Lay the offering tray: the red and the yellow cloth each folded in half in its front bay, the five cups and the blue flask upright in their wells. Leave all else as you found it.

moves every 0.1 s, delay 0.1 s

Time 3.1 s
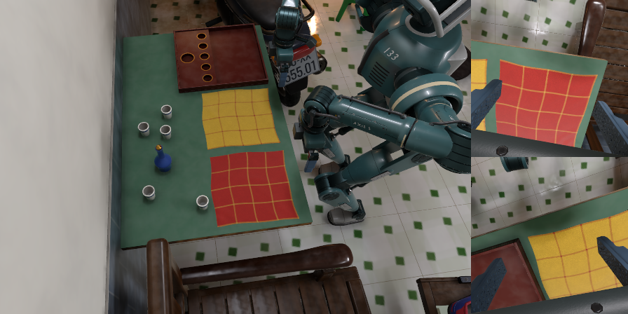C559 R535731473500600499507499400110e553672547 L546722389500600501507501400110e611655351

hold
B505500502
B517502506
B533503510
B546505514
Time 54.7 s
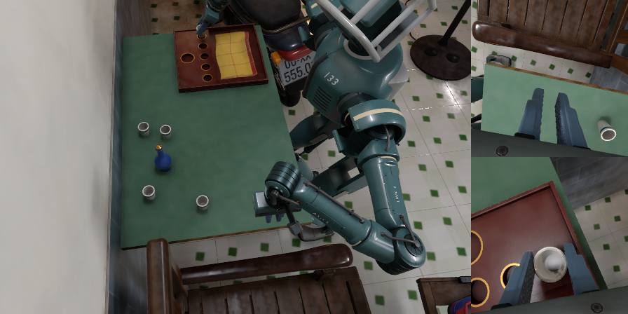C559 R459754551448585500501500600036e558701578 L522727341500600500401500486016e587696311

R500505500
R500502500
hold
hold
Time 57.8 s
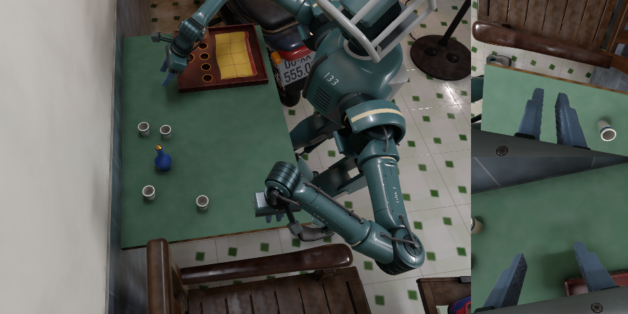C559 R433741469449585489478499598058e501687535 L522727341500600500401500486016e586697311

R484503449499496500500
R484507450499496501500
R485512453500496501500
R486514459500496501500
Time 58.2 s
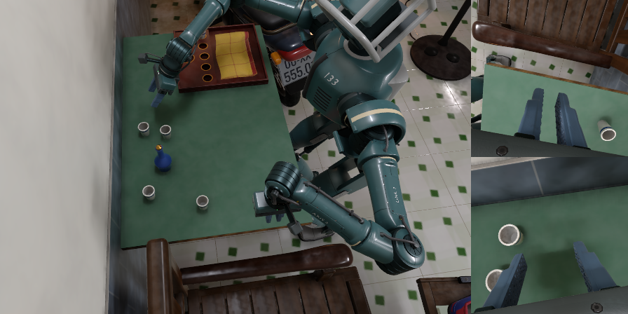C559 R426743447450585486472500596058e494690515 L522727341500600500401500486016e586697311

R489513466500497500500e496507465
R493509479500498500500
R496504490
hold
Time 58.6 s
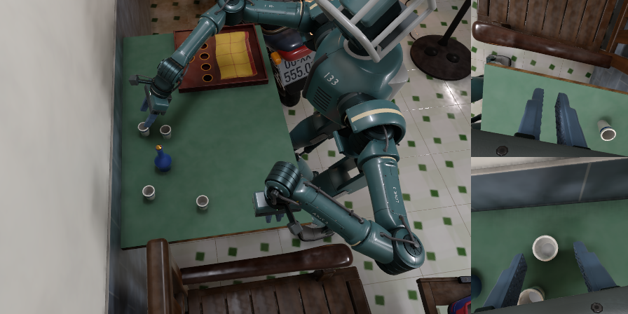C559 R422748434451586484469500595058e493692504 L522727341500600500401500486016e586697311

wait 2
R500500500
hold
R499501500
R498504499
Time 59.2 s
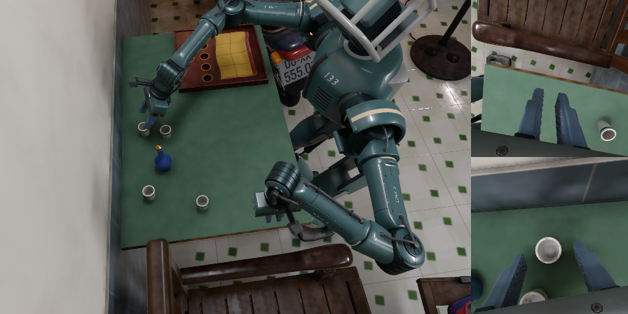C559 R422748434450585484469500595058e493693504 L522727341500600500401500486016e586697311

R496511497
R494518496
R492521496
R492520496
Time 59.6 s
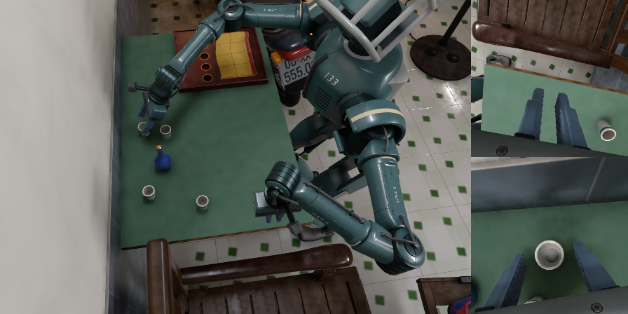C559 R419755433451585484469500595058e492697500 L522727341500600500401500486016e586697311

R495514497
R498506499
R499501499
hold
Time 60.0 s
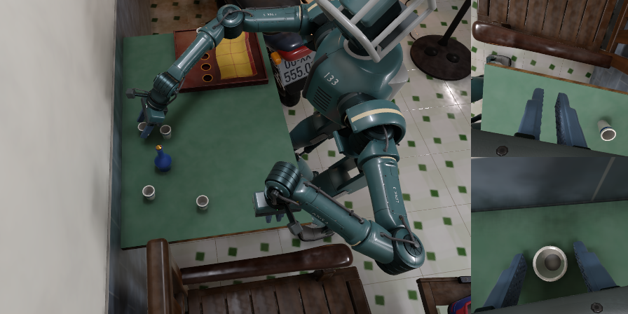C559 R418759432451585484469500595058e492699498 L522727341500600500401500486016e586697311

R500500500
hold
R500500500500500501460
R500500500500500500460
R500500500500500500460
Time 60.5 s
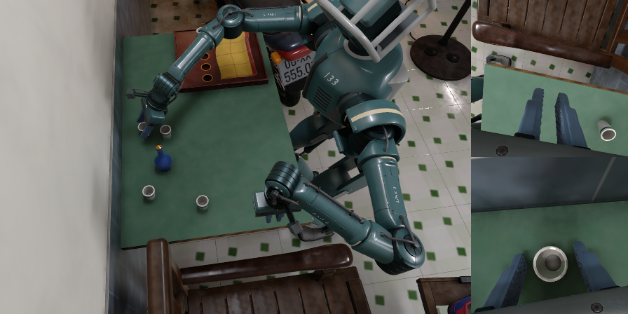C559 R418759432450585484469500595049e492699498 L522727341500600500401500486016e586697311

R500500500500500500460
R500500500500500500463
hold
hold
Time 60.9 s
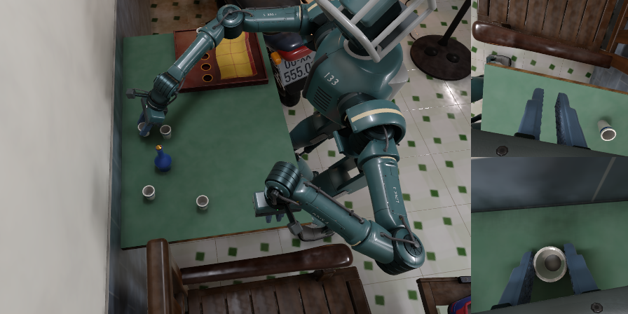C559 R418759432450585484469500595036e492699498 L522727341500600500401500486016e586697311

hold
R500498500
R500495500
R502487504
R504480510
R509478522500502500500
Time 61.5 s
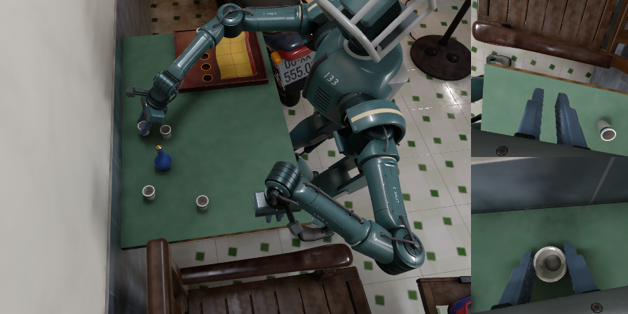C559 R418755433450585484469500595036e492696501 L522727341500600500401500486016e586697311

R514481533
R518487543500503500500
R520492548500504499500
R520496550500504499500
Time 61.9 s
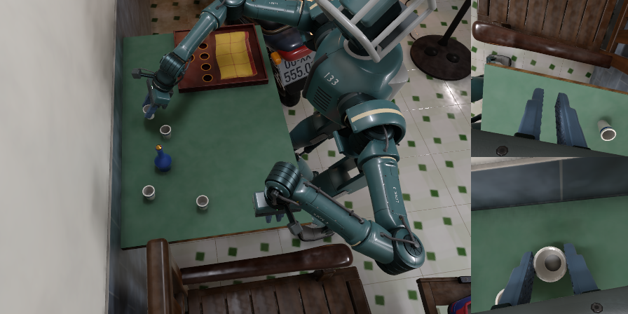C559 R425748448449585486472500596036e495691520 L522727341500600500401500486016e586697311

R521499551500503499500
R521501551500503500500e520497547
R521501550500503499500e524497546
R521501550500503499500e526499543
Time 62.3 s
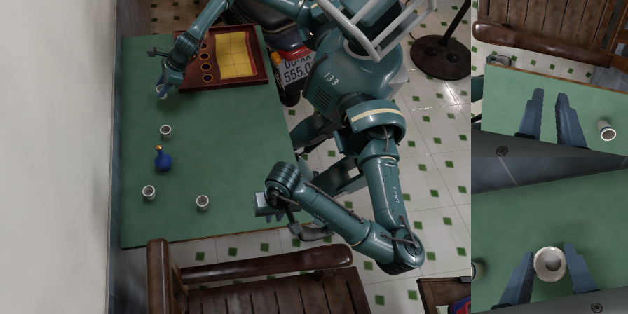C559 R434747470448585488477500597036e504689541 L522727341500600500401500486016e586697311

R521501550500504499500e528501540
R521501550500504500500
R521501550500503500500
R521501550500503500500
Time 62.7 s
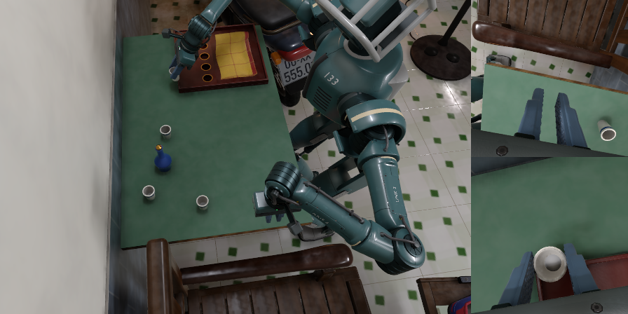C559 R443747491448585490482500598036e518691559 L522727341500600500401500486016e587697311

R521500550500504499500
R521500549500504499500
R521501549500503500500
R520504550500503500500
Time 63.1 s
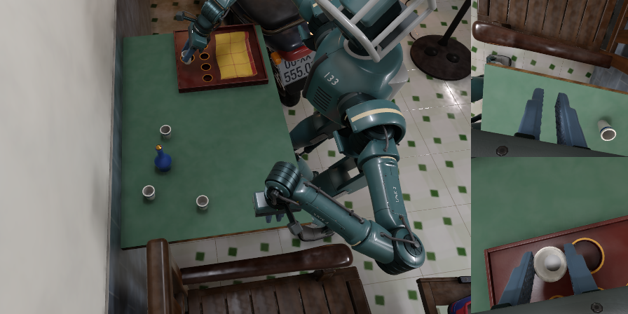C559 R451747510448585493487500599036e531694569 L522727341500600500401500486016e586697311

R520506549500503499500
R518508542500503499500
R515508534500503500500
R509505522
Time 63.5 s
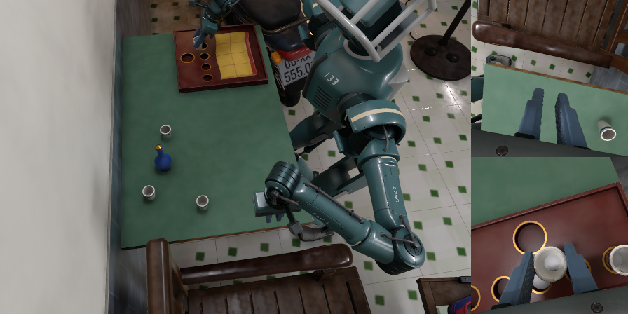C559 R460750532448585495491501600036e552700577 L522727341500600500401500486016e586697311

R504502511
hold
R500500501
hold
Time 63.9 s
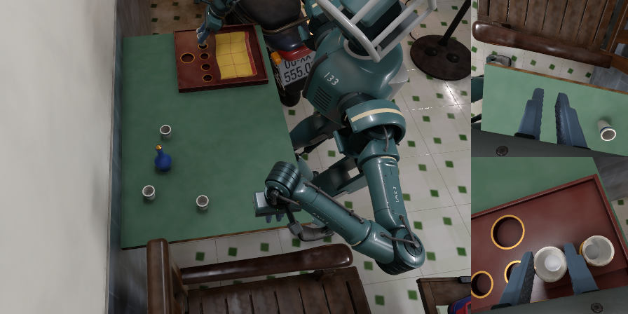C559 R462751537448585496492500600036e555700578 L522727341500600500401500486016e586697311

hold
R500501500
R500503500
R501507499
R501510499
R501511499
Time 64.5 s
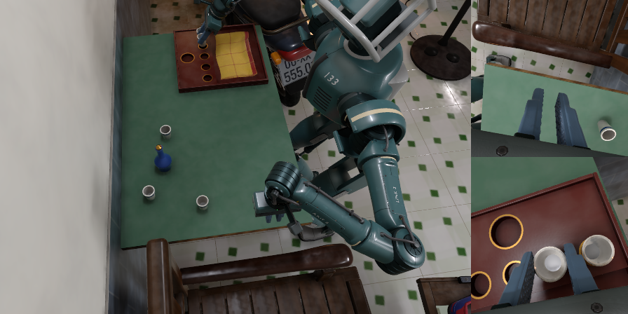C559 R462753536448585496493501600036e555700578 L522727341500600500401500486016e586697311

R500511500
R500508500
R500504500
hold
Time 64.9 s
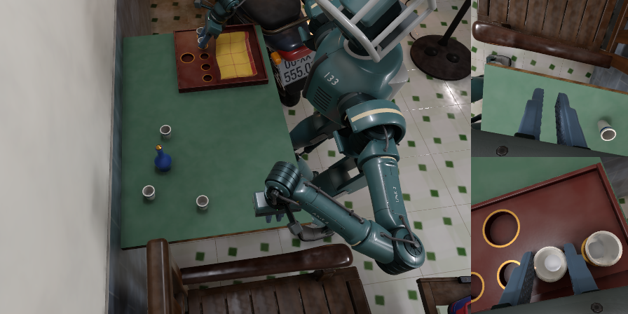C559 R462756536448585496492501600036e554700578 L522727341500600500401500486016e586697311

R500501500
hold
hold
R500501500500500500510
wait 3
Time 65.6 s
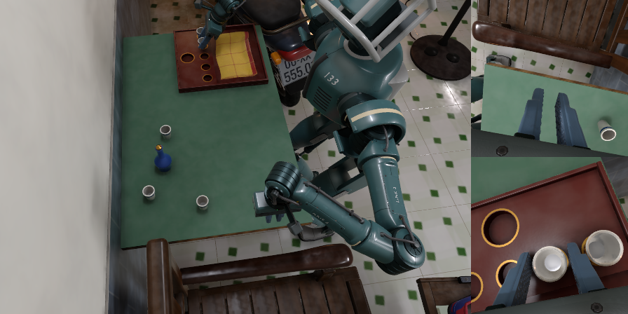C559 R462757536448585496492500600046e554700578 L522727341500600500401500486016e586697311

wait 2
R500498500
R500494500
R499486497
R498478491500500500512
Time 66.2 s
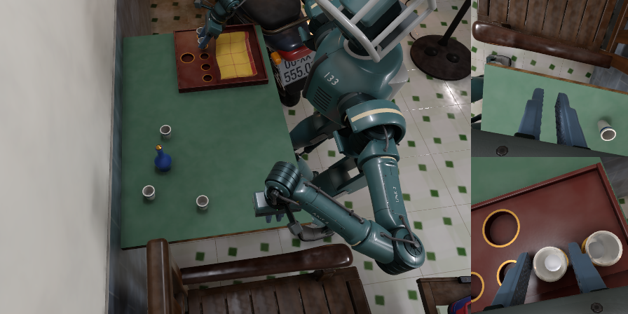C559 R462756536447585496492500600046e554700578 L522727341500600500401500486016e586697311

R496473479500498500500
R494473468500497500500
R491478460500497500500e470488490
R490483454501496500500e465484487
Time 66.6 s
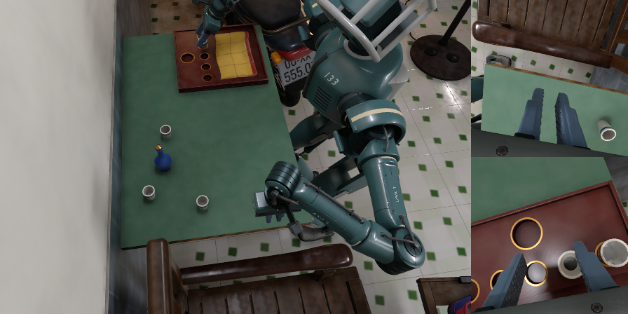C559 R460744526448585494490500599058e546697576 L522727341500600500401500486016e587697311

R490490451501496500500
R490495449500496500500
R489498448499496500500
R489500448500496500500
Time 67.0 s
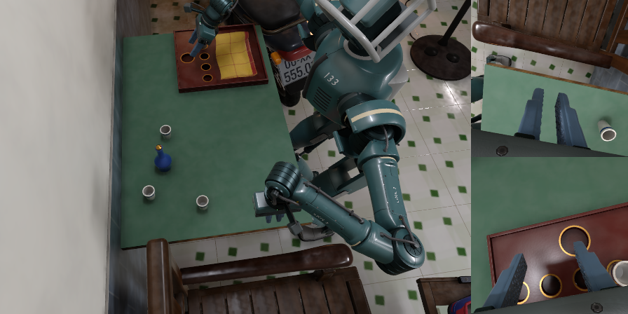C559 R455740505448585492484500599058e529691567 L522727341500600500401500486016e586697311

R489500449500496500500e463487470
R490500449500496500500
R490499448500496500500
R490500448500496500500
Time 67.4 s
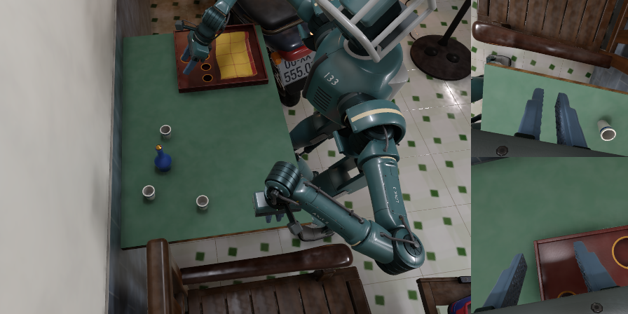C559 R451740482449585489478500598058e513687553 L522727341500600500401500486016e586697311

R489500448500496501500
R489500448500496501500
R490501448499496500500e478495458
R490502449499496500500
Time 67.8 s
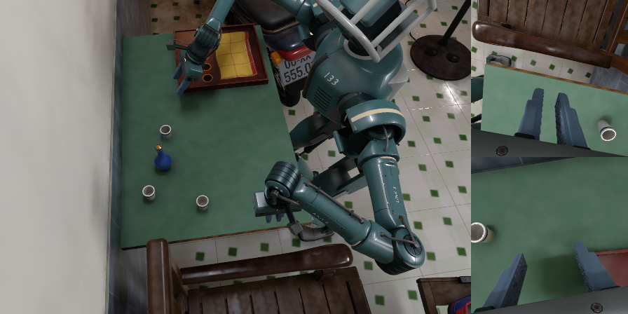C559 R447740463450585486473499596058e503686539 L522727341500600500401500486016e586697311

R490506451500496501500
R491512453500496500500
R492515458500496500500
R493514466500497501500
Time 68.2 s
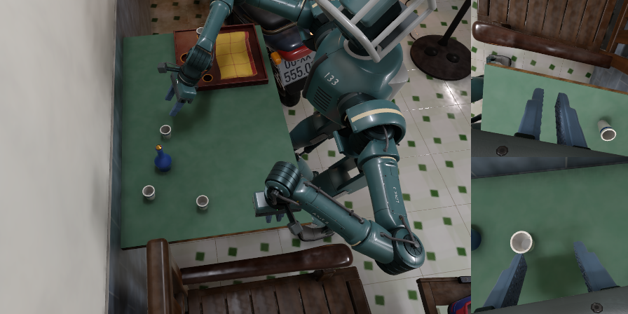C559 R443743441451586483468500595058e496687520 L522727341500600500401500486016e586697311

R496510479500498501500
R498505491
R499501498
R500500499
